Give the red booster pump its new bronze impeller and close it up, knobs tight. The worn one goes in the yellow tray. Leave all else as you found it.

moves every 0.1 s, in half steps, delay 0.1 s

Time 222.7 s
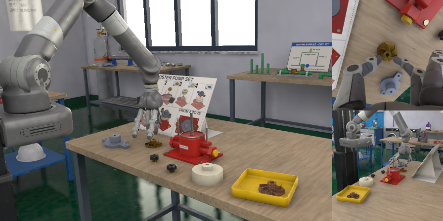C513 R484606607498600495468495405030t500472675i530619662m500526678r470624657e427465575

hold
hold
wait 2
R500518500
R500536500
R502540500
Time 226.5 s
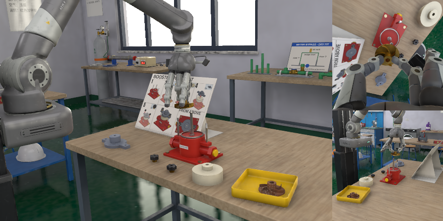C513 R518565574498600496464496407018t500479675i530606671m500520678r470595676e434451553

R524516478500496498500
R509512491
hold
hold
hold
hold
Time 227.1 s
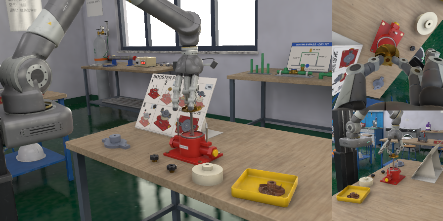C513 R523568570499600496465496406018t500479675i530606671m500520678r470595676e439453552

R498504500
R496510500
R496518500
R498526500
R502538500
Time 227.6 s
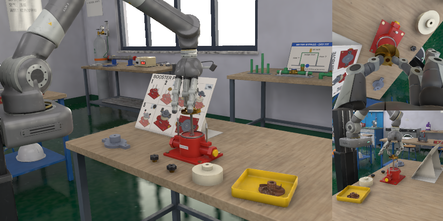C513 R523571570499600496465496406018t500479675i530606671m500520678r470595676e439454553

R502548500
R500552500
R500550500
R498540500500500500500
R498528498
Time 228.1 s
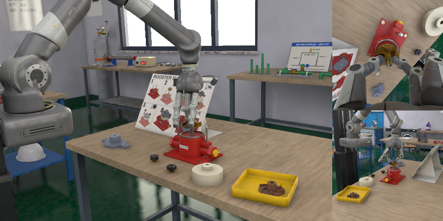C513 R523585570498600496465495406018t500479675i530606671m500520678r470595676e444459557

R500520498
R500520500
R500522500
R500522500
R500512500
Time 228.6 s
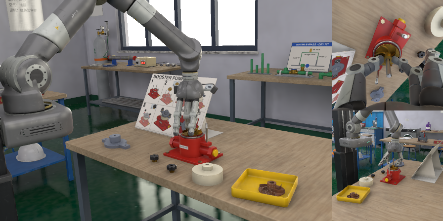C513 R523592570498600496465495406018t500478675i530606671m500520678r470595676e447462559

hold
hold
R498504498504494498500t500510496m500483493
R498504498508490497500t500503499m500494498
R500504498508486499500t500499500m500501500
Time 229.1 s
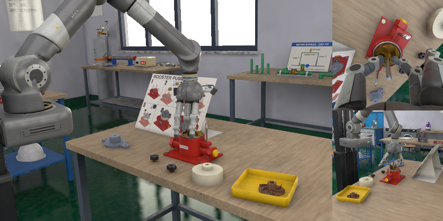C513 R523593570500600498468498405018t500478675i530606671m500520678r470595676e447462558

R500502500504482500500t500498500m500502500
R500500500500486500500t500497500m500503500
R500492500500492500500t500496500m500504500
R500472500t500486500i500509494m500513500r500514492
R500446498t500479500i500510493m500520500r500519489
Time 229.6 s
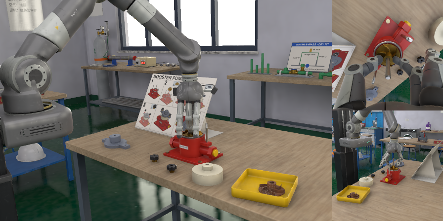C513 R523591570500600500479500402027t500474675i530606671m500524678r470595676e448461555

R498420500t500474500m500525500r500523485
R500410500t500472500i500505496m500527500r500517488
R501426492500502500500t500473500i500505496m500526500r500511492
R502450480i500505496r500506495
R505474463498504502500i500505496r500503498
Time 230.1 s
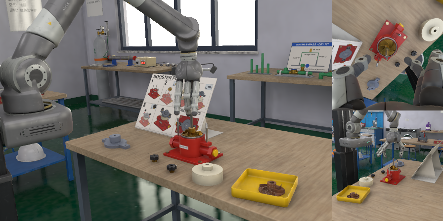C513 R523571568501600501478501402099t500439676i530617664m500561679r470623659e440452550

R508492449t500495500i500505495
R511510437500504500500i500505495r500504496
R511520433500504500500m500501500r500504497
R509526433500504500500i500503497
R509532433500504500500r500502498
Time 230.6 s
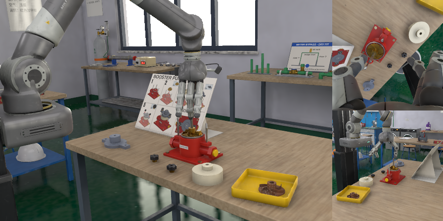C513 R525572553500600500475500403111t500432676i530620661m500566678r470624658e441450545

R509534435500504500500i500503497
R509536437500504500500i500503497
R509536439i500503497
R509538437500504500500i500503497
R509542437i500504496
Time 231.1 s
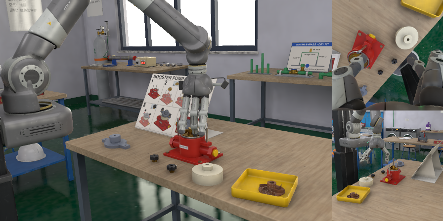C513 R528582535500600500472500404112t500431676i530616664m500567678r470625657e449453540

R507542439500504500500
R508544443i500506495
R508542447500504498500
R506540451498504498500e528518478
R505534461498504498500i500505496e525516480
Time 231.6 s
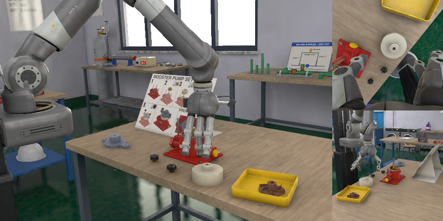C513 R530594519500600500468500405112t500431676i530618663m500567678r470625657e458458535

R504528474500504500500i500505496e521514490
R503522484500504500500i500505496
R501512492i500504496
Ri500503497
hold
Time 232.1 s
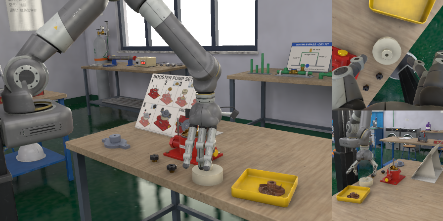C513 R531600514500600500465500406112t500431676i530623659m500567678r470625657e463462533

hold
R500500500
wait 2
R502516502
R504532504
R502544504
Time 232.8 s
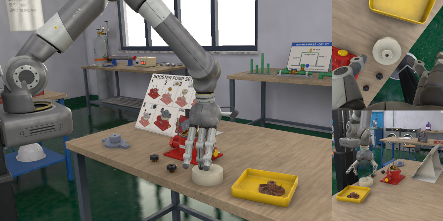C513 R531602514500600500465500406112t500431676i530624657m500567678r470625657e464462533

R500546502
R500538500
R500526498
R498514500
hold
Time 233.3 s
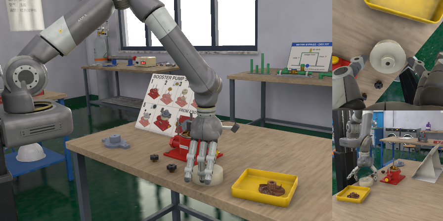C513 R531612514499600500465500406112t500431676i530624657m500567678r470625657e469469533

hold
hold
Rt500504500m500496500
Rt500512500m500489500
Rm500488500
Rt500509500m500495500
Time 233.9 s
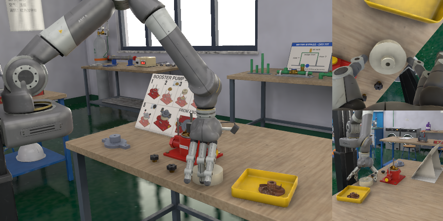C513 R531613514500600500465500406105t500435676i530624657m500563678r470625657e469469533

Rt500496500m500497500
Rt500501501i500495504m500488500r500495504
Rt500508501i500493506m500478499r500493506
Rt500513500i500493506m500478498r500493506
R500498500t500519499i500492506m500476497r500492506
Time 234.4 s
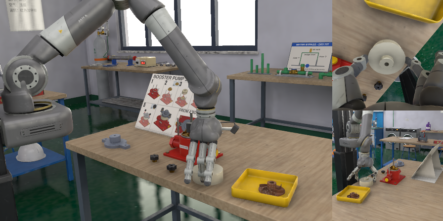C513 R531613514500600500465500406095t500437676i530621660m500555678r470621660e469469533

R500488500i500492506r500492506
R500472500i500492506r500492506
R498446506t500517499i500492505r500492505
R497422514500500500500i500492505m500475497r500492505
R496410528i500492505r500492505
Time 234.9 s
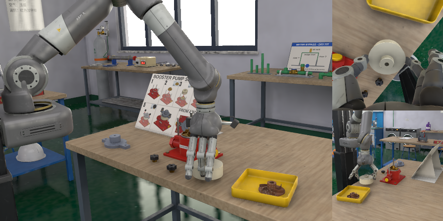C513 R531606515500600500465500406094t500439676i530610669m500555678r470610668e466465533

R493410543i500492505r500492505
R492416557
R491424565
R489430571
R490436577
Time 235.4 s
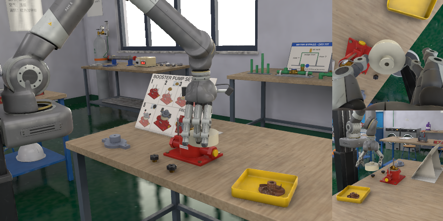C513 R529583527501600500465500406094t500439676i530599675m500555678r470600675e451453538

R488442581
R488448585
R487456589
R485462591
R487474589
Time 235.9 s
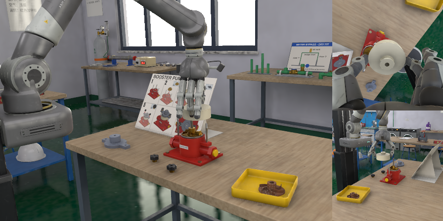C513 R526567550500600500465500406094t500439676i530599675m500556678r470599675e440449544

R488486583
R490506559
R495516535
R497514514
R500504504
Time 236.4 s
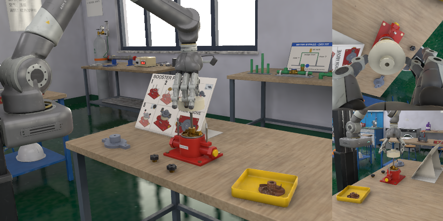C513 R523566569500600499465499406094t500439676i530599675m500556678r470599675e438451550

hold
hold
R500506498
R498514496
R498528496e510506497
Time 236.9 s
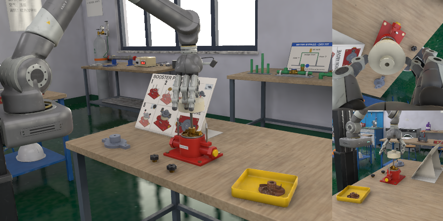C513 R523567570500600500465500406094t500439676i530599675m500556678r470599675e438451551

R500540498
R500542500
R500538500
R500538500
R500542500
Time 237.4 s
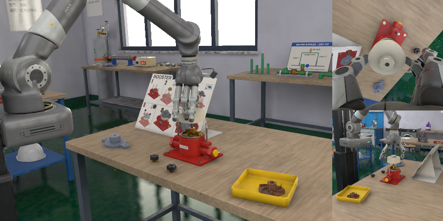C513 R523578569500600500465500406094t500439676i530599675m500556678r470599675e442454552

R500550500
R498554500
R500546500
R500532500
R500514500
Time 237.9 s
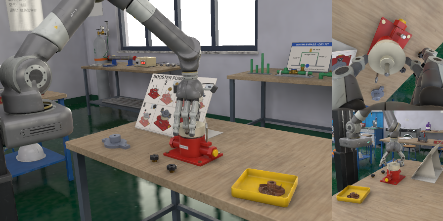C513 R523591569500600500465500406094t500439676i530599675m500556678r470599675e447460556

R500504500
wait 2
Rt500513500m500481499
Rt500504500m500494500
Rt500499500m500501500
Rt500498500m500502500
Rt500497500m500503500
hold
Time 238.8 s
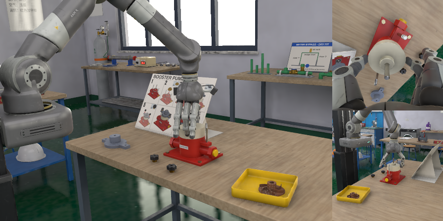C513 R523592569500600500465500406098t500437676i530599675m500558678r470599675e447461556

hold
Rt500498500i500503498m500502500r500503498
Rt500496500i500514491m500508500r500514491
Rt500496500i500519487r500515490
Rt500498500i500519487r500516489
R500496500t500494500i500515489m500494500r500515488
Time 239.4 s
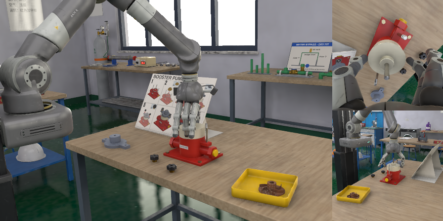C513 R523592569500600500465500406109t500432676i530610668m500565678r470609669e448461556

R500474500t500503500m500488500
R500446500t500508500m500487500
R498422500t500513500m500488500
R494414500500494500500t500511500m500488500
R475440512500470500500t500508500m500488500
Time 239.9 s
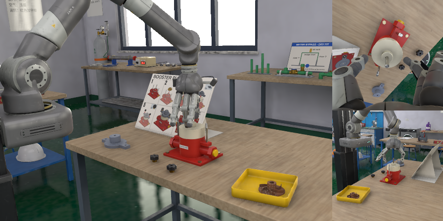C513 R523581569500600500465500406094t500436676i530623658m500553678r470624657e443456553

R452474526500444500500t500507500m500495500
R431498539498432502500t500508500m500495500
R417506546498430502500t500509500m500496500
R411510549500430500500t500511500
R411512547500432500500t500501500m500499500
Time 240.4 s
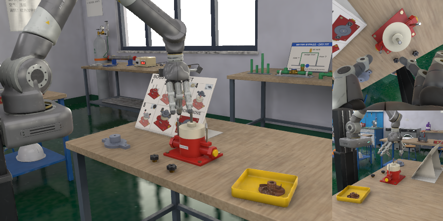C513 R508574578500600500515500401071t500448676i530623658m500542678r470624657e433448548

R411516547500432500500t500503499i500500499m500492499r500499501
R411518549500432502500t500503500i500501498m500499500r500501500
R411518547500432502500t500505500
R413522547500432500500t500505500
R413524547500432500500t500502500i500505496m500497500r500499501
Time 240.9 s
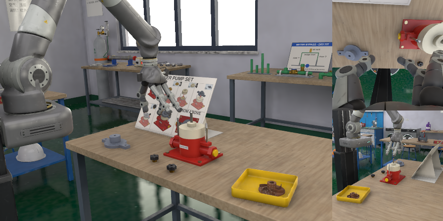C513 R483579591500600500574500433061t500454676i530620661m500538678r470626656e425444546

R413526547500432502500t500507499i500502498m500488498r500496504
R413528547500432502500t500502500i500505496m500501500r500499500
R415532547500430500500i500505496
R417536544500432500500i500505496r500502498
R419540542500432502500i500503497
